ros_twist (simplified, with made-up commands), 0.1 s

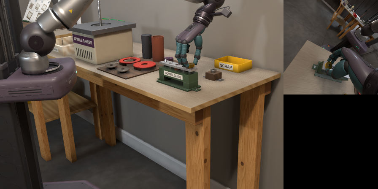R 575 20 97, 0 0 -100, -89 -46 0, 24, tips 15 27 124, 24 66 125, 6 66 125, -10 40 66, -22 39 59. Base. Camera 411 -1158 421, -1 94 -34, 100 -1 -6

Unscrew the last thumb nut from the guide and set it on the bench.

twist: {linear: {x: 0.000, y: 0.000, z: 0.000}, angular: {x: 0.00, y: 0.00, z: 0.00}}
gripper: {position: 0.016}
thumb: {thumb_x: 0.011, thumb_y: 0.081, thumb_z: -0.020}
index: {index_x: -0.011, index_y: -0.044, index_z: -0.011}
middle: {middle_x: 0.000, middle_y: -0.045, middle_z: -0.011}
ring: {ring_x: 0.000, ring_y: 0.000, ring_z: -0.021}
little: {little_x: 0.000, little_y: 0.000, little_z: 0.000}
cmd_vel: {linear: {x: 0.000, y: 0.000}, angular: {z: 0.00}}
